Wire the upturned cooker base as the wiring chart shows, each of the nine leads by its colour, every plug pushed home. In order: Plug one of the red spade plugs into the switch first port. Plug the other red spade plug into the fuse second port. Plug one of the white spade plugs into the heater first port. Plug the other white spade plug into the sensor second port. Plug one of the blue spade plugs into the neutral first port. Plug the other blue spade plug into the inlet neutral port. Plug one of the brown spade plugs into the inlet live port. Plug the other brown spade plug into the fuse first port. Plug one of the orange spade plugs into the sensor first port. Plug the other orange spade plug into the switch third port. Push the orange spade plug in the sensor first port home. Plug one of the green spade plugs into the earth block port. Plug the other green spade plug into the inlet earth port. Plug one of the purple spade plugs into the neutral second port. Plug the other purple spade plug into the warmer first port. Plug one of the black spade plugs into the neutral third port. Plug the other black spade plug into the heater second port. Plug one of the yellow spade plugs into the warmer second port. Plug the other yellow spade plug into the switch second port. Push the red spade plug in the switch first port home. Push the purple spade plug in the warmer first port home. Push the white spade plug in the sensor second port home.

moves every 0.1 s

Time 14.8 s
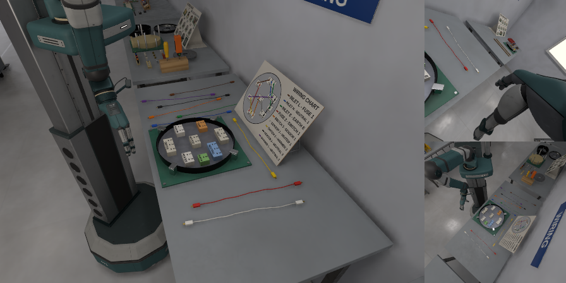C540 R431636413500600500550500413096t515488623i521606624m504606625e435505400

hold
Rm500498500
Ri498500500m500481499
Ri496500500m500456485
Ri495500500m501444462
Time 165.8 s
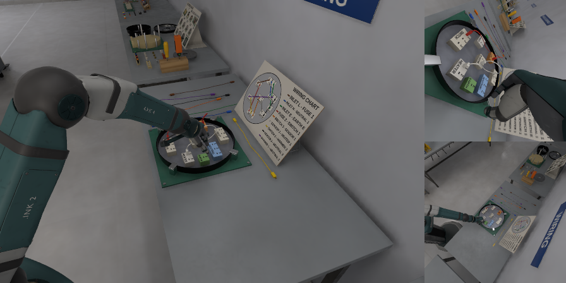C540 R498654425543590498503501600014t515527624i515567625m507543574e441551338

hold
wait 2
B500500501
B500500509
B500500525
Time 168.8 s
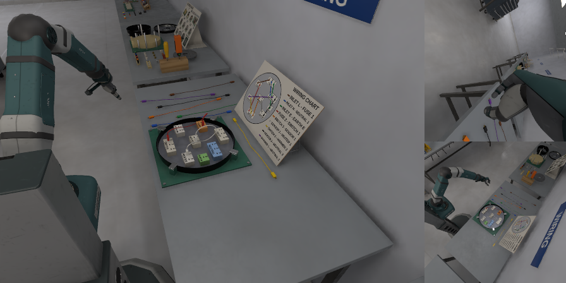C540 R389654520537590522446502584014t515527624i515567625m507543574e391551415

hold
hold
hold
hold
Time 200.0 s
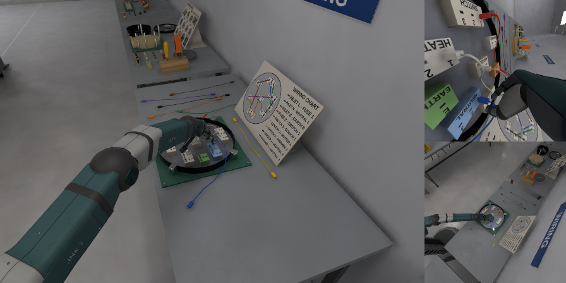C540 R503670459563575521467501594007t514531624i516562625m506543568e451599344

Rt501505500i500495500m500500506
Rt501505500
Ri500495500
Rt500504500i501494500
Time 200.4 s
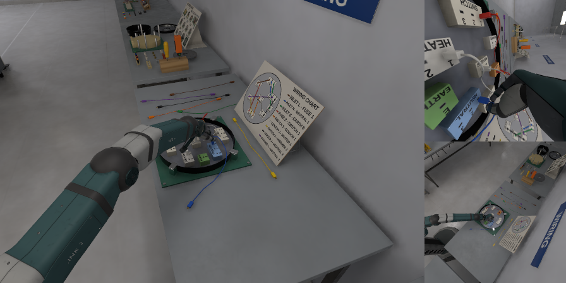C540 R503670459563575522467501594000t515535624i516558626m506543574e451598344

Rt500504500i501495500
Rt500504500i501494500
Rt500504500i501494499
Rt500505500i501493498
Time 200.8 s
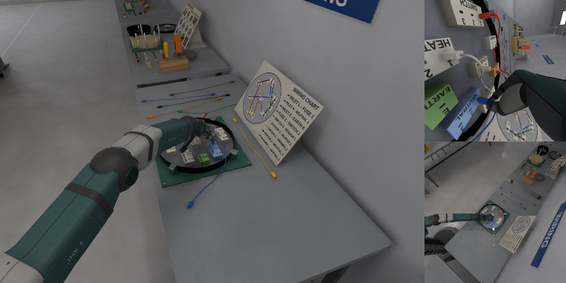C540 R503670459563575522467501594000t515538625i517554626m506543574e451598344

Rt500506500i501493498
Rt500507499
Rt500505498i501494498
Rt501510496i502488496m500500498
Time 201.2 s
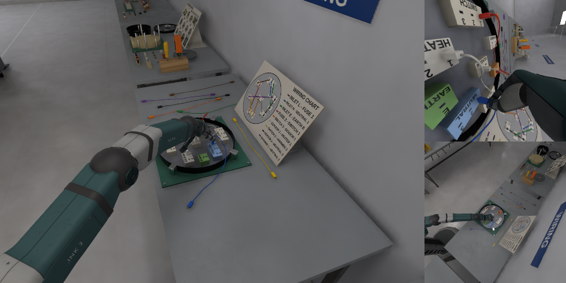C540 R503670459563575522467501594000t515540625i516554626m506543574e451598344

Rt501514495i502484494m500500497
R500503500t501510497i502488496m500500497
R500506500501500499500t501509497i502490496m500500497
R500508500t501510497i502488496m500500497
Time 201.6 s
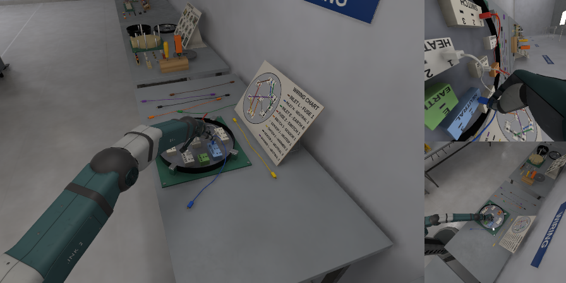C540 R503670459563574522467500594000t515540625i516554626m506543571e451599344

R500510499t501512496i502487495m500500497
R500511499t501513496i502485495m500500497
R500512500t502514495i503484494m500500497
Rt501515495i503482494m500500497
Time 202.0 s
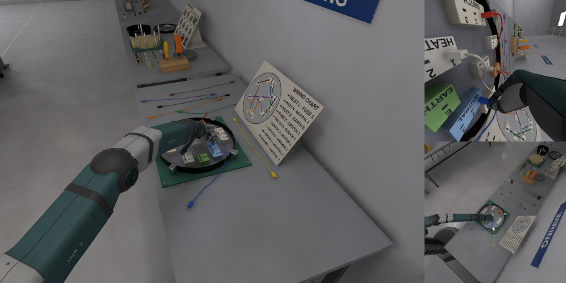C540 R503671459563574523466499594000t515540625i516553626m506544567e451599344

Rt502515494m500500497
R500510499m500500497
Rm500501498
hold
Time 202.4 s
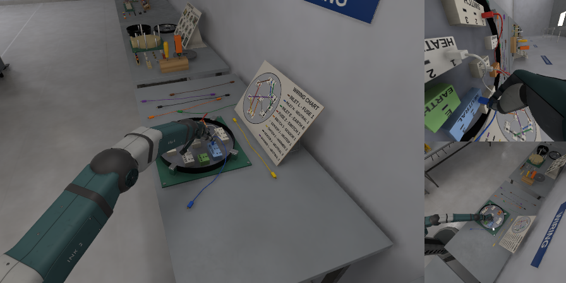C540 R503671459564574524466499594000t515540625i516553626m507544564e451599344

Rm500501499
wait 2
R500507500t501514495i502485494
R500503500t501504498i501496498m500499504
R500502500t500492500i499511501m500498508
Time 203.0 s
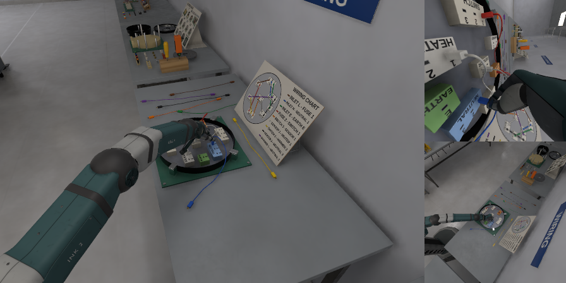C540 R503671459563574523466499594000t515540625i516554626m506544564e451599344

R501501500t500487500i498516500m500499507
R500500500t500485500i499514499
Rm500500502
R500498500500500500500t500496500i500501500m500500502
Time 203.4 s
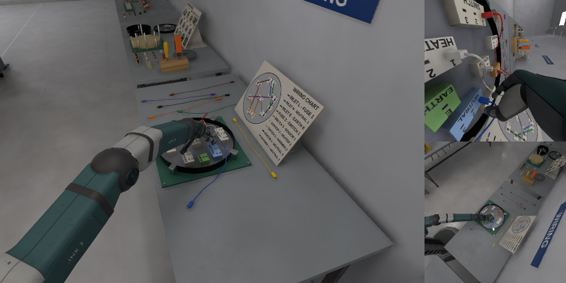C540 R503671459563574523466500594014t515526624i515568625m507543571e451599344

R499498500t501500500i500499500m500500502
R496496499t500501500m500500502
R492491498500499500500m500500502
R485481494499499501500
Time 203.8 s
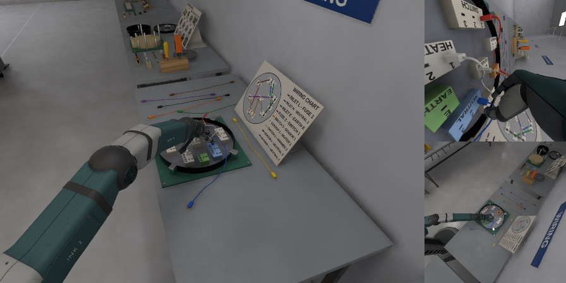C540 R502669459563574523466500594014t515526624i515567625m507543573e451596344

R482473489496498501500
R489472475486496501500
R500479460477494501500
R508486448470493501500
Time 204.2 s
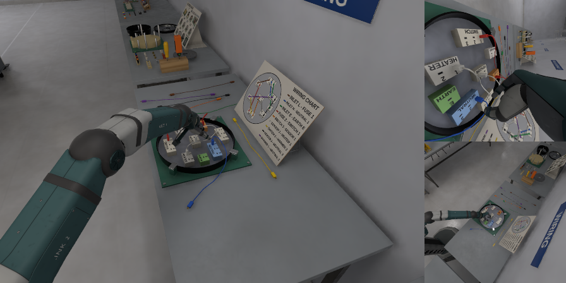C540 R497659449561578513461515591014t515526624i515567625m507543574e449582340

R510492442468491503500
R509494440467490505500
R508496438468490507500
R506497438469489509500
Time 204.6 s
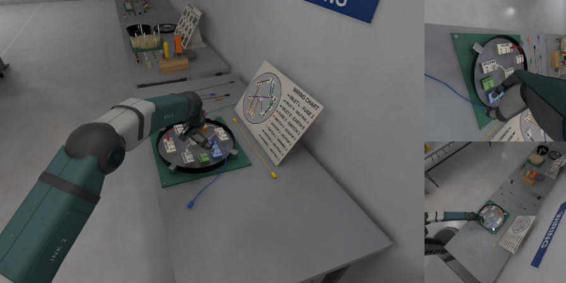C540 R500657424557581486448549570014t515526624i515567625m507543574e451576336

R503498437470489511500
R500498437471489513500
R499498437471489515500
R497498438472488517500
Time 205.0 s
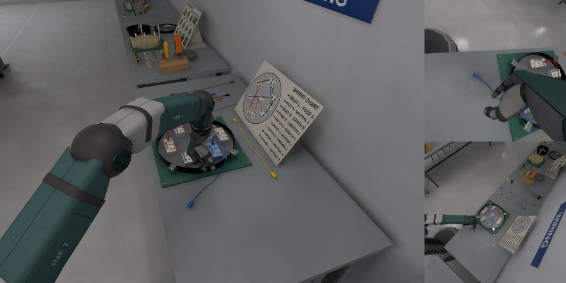C540 R500656398548579463430560538014t515526624i515567625m507543574e456575333

R495498438473488520500
R493498439473488523500
R492498442474489525500
R493499454478492522500
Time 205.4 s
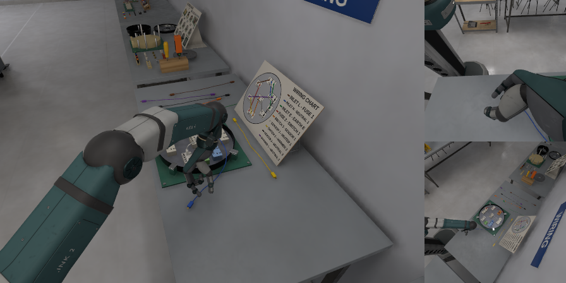C540 R497654372534575443410543504014t515526624i515567625m507543574e461578332

R495499467484495517500
R497500482491497510500
hold
hold
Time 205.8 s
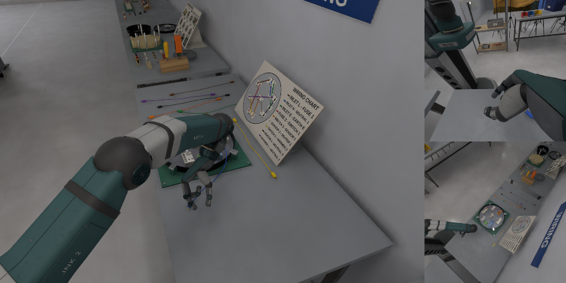C540 R495654363525571434404528494014t515526624i515567625m507543574e463581332

hold
hold
hold
B501500500
B509500500
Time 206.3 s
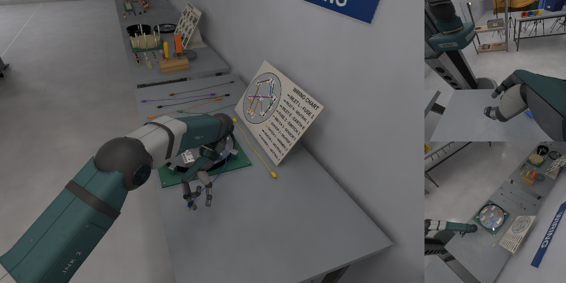C540 R495654363525570434404528494014t515526624i515567625m507543574e463582332

B524500500
B541500500
R498501503499500500500 B551500500
B552500499
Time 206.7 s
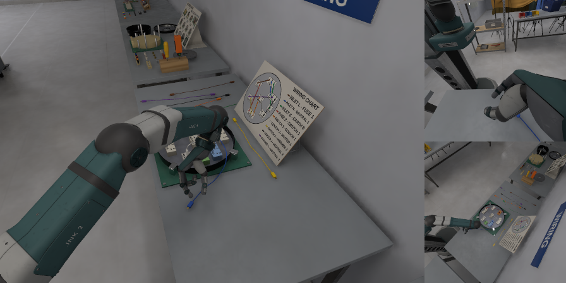C540 R490654377525570433404528494014t515526624i515567625m507543574e459582346

B544500499
R501499499 B530500500
B515500499
B510500494
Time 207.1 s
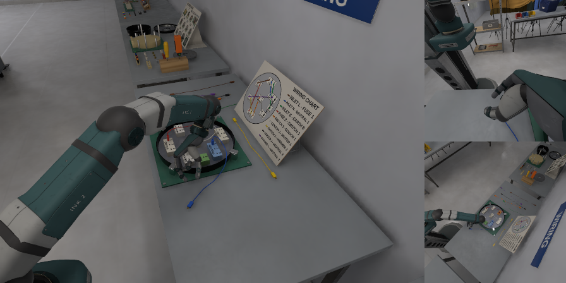C540 R486654390525570433404528494014t515526624i515567625m507543574e455582359

B518500484
B533499473
B546498463
R500501501 B555498456
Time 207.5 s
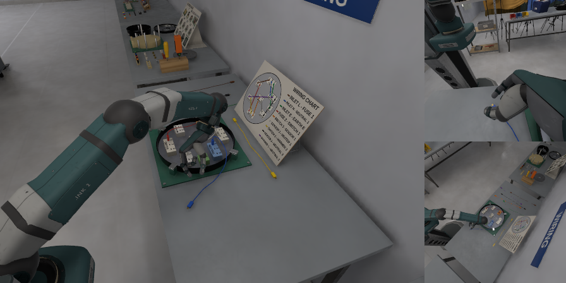C540 R491654395520570432404528501014t515526624i515567625m507543574e457582367

R501500499 B561497451
B566497447
B567497446
B565497449
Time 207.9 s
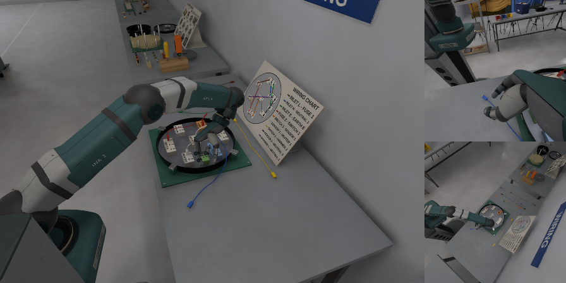C540 R501654409510570429405528515014t515526624i515567625m507543574e463582385

B560497452
B552498459
B541498467
B529499477
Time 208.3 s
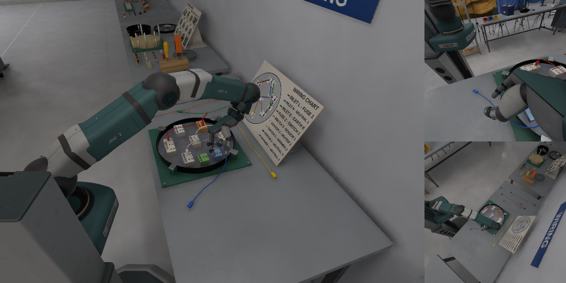C540 R511654419501570429408528526014t515526624i515567625m507543574e470582400

B516499488
R499499500
hold
hold
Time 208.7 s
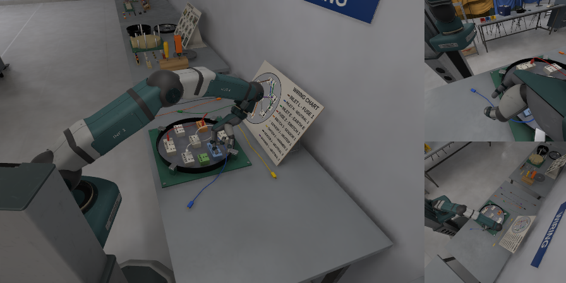C540 R512654420500570429408528528014t515526624i515567625m507543574e472582403

hold
hold
hold
R493503493498500503500
